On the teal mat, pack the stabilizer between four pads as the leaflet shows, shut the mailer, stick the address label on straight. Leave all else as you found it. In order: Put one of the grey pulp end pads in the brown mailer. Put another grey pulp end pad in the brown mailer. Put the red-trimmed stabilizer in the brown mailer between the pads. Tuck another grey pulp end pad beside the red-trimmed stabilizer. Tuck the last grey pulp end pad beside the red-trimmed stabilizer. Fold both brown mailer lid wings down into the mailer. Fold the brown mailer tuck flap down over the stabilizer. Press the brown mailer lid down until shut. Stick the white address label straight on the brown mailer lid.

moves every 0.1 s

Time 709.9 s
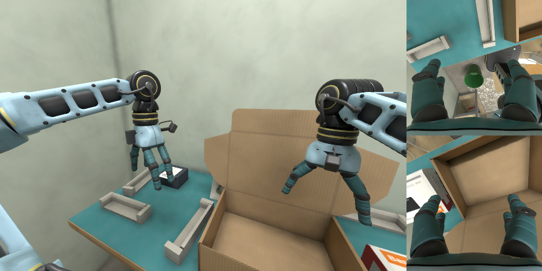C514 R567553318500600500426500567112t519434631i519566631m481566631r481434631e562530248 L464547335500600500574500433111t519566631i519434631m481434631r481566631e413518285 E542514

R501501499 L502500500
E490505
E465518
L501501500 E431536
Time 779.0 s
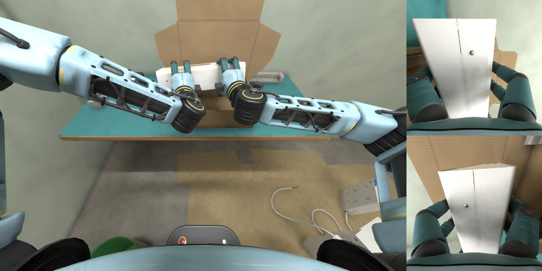C552 R518560368485513598498599487071t519465630i519553631m481555630r481468631e600552290 L482559363484510598501401511072t519525629i519437628m481439629r481526630e429513290 E500551

R538502505496513503500 L538495519495513503500e512503504
R529506508493509502500m500438486 L529501518493510502500e510505505
R518514512491505501500i500441486 L518509517490506502500e508508506
R510518514489502501500m500439487 L510514518488503501500e506510507
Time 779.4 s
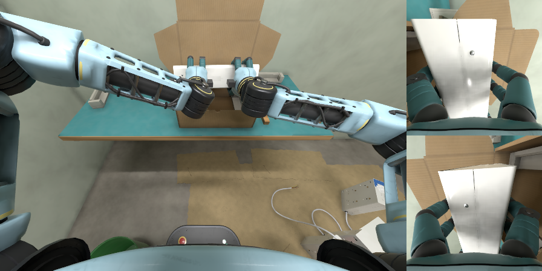C552 R530563372496523597495597476071t519465630i519553631m481555631r481468631e602552288 L493562372496521598504402521072t519525629i519437628m481439629r481527630e432514292 E500551

R505522515488501501500 L504518517487502501500e505511508
R502521514489501501500 L502517515488501501500e505511507
R501514508493500501500i500442486m500438485 L501509508492501501500e504507505
Le502503502
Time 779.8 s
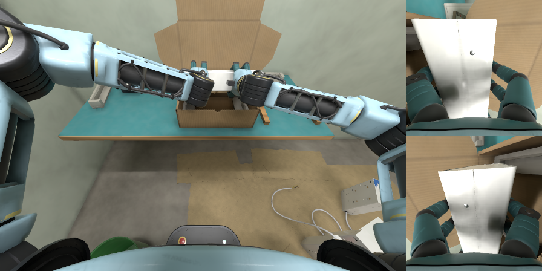C552 R531572378497539592494592461071t519465630i519553631m481555630r481468631e600552290 L494570378497536593504407537072t518526629i519437629m481439629r481527630e434518294 E500551

R501498497
L501492494
hold
hold
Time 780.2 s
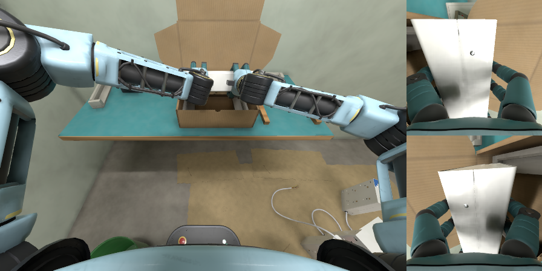C552 R531573379497540592494591460071t519465630i519553631m481555630r481468631e600552290 L494571379497538593504407538072t518526629i519437629m481439629r481527630e434518294 E500551

R503501498 L503496496
R505504498504500501500 L506500497503500501500
R507508499i500441485m500437485 L507503498503500502500
R508508499505500501500 L508503498504500502500
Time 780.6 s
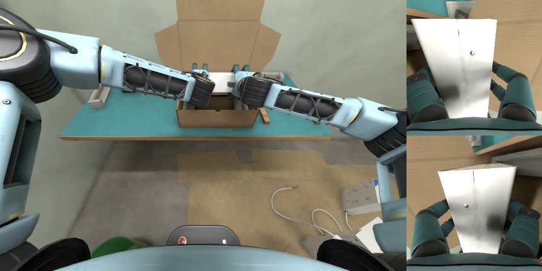C552 R532575379497539592494592461071t519465630i519552631m481555631r481468631e600553290 L495573379497537593504407537072t518526629i519437629m481439629r481527630e435520295 E500551

L506500497
R503500497
Ri500442486m500438486
hold
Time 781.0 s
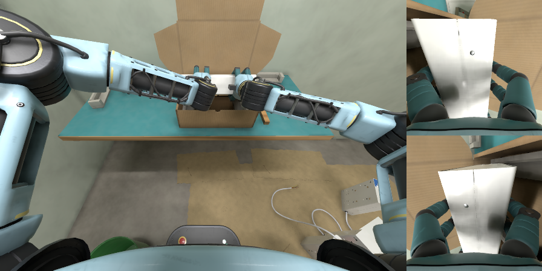C552 R533577380497538593494592462071t519465630i519553631m481555631r481468631e601554289 L496575380497535594504407535072t518526629i519437629m481439629r481527630e437521296 E500551

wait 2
R501498496 L501494495
R501501497 L501497495502501501500
R501506497504500500500 L501502496503501501500
R501510498 L501506497
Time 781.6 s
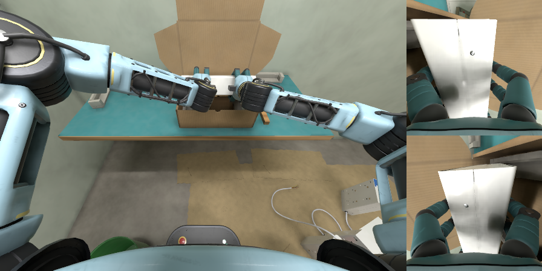C552 R533578380497537593494593463071t519465630i519553631m481555631r481468631e601555289 L496576380497535594504406535072t518526629i519437629m481439629r481527630e437522296 E500551

R501512498505500501500i500441485m500437485 L501508497504500501500
R501513498 L501509496
R501513498505500500500 L501508496504500501500
R501512498505500500500i500441486m500438486 L501508497
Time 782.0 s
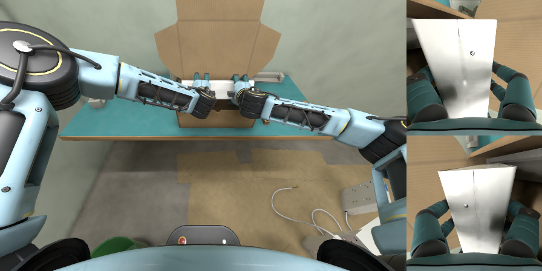C552 R533584381497535594494593465071t519465630i519552631m481555631r481468631e601558289 L496582380497533594504406533072t518526629i519437629m481439629r481527630e438526298 E500551

R501509499506500501500 L501505498505501501500e501515506
R501508500506500501500 L501503498e501517507
L501499498504500501500e499511504
Le501506502
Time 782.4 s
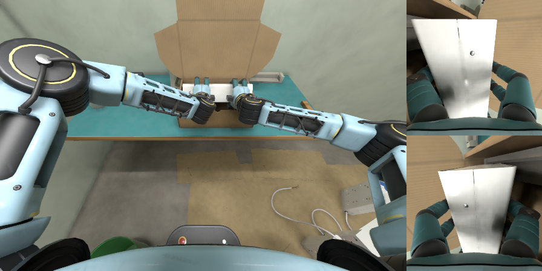C552 R533587382497532595494594468071t519465630i519552631m481555631r481468631e600560289 L496585381497530595504405530072t518525629i519437629m481439629r481527630e438530300 E500551

hold
hold
hold
R501499496t500516497i500468499m500466499r500524494 L501497496t500489497i500536503m500535502r500479493
Rt500500501i500501500m500501500r500501500 L501497495t500499500i500499500m500499500r500499500
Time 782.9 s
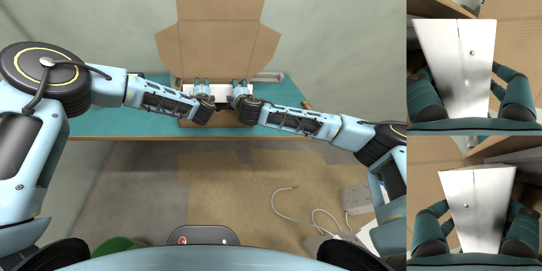C552 R533588382497531595494595469072t519465630i519553631m481555630r481467631e600561289 L496586382497529596504404529073t518526629i519436628m481439629r481527630e438531300 E500551

R501498495t500498500i500502500m500502500r500498500 Lt500502500i500498500m500498500r500502500
R501498495t500496500i500503500m500503500r500496500 L501497494t500505500i500498500m500497500r500505500
R501498493498500499500t500484500i500507501m500507501r500483500 L500500492497500500500t500518501i500500503m500497502r500518500
R500499491495500498500t500473500i500509501m500507501r500470500 L500502490494500499500t500532502i500506506m500502504r500533501
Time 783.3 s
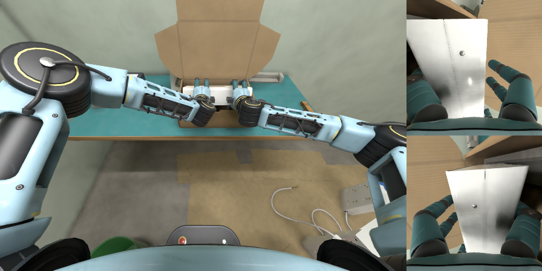C552 R533588381497531595494595469091t519455631i519563630m481565630r481459631e600561290 L496586381497529596504404529095t518536630i519424625m481427627r481535631e438531301 E500551

R500500489493500497500t500477501i500508501m500505502r500471500e499491502 L500503488491500498500t500532502i500510507m500506505r500533501
R500502488491500497500t500485500i500504500e499491502 L500504487489500497500t500521501i500513508m500509506r500525500
R500502488491500496500t500493500m500499502e499491502 L500505488488500497500t500512500i500515508m500511506r500513499
R500501489491500496500i500498501m500496502e499491502 L499505489488500497500t500505499i500515507m500511505
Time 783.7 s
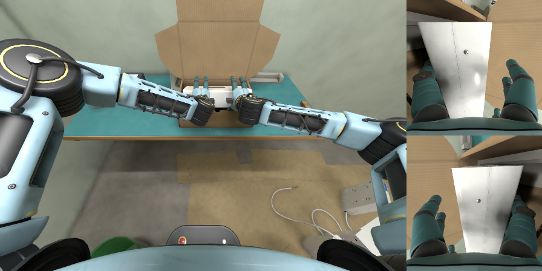C552 R533589378498540592499592460112t519435631i519568631m481572630r481434631e601558290 L496588377498539592501408539111t518565632i519428630m481429630r481565632e435530300 E500551

R500503491490500497500m500494502 L500506492488500498500i500515506m500512505
R500504495490500499500i500498501m500494502 L500506496488500499500i500515505m500511504
R500506498490500500500m500494502 L500507499488500500500i500515505m500511504
R500507499490500500500i500497501m500495502 L500507500489500500500i500514504
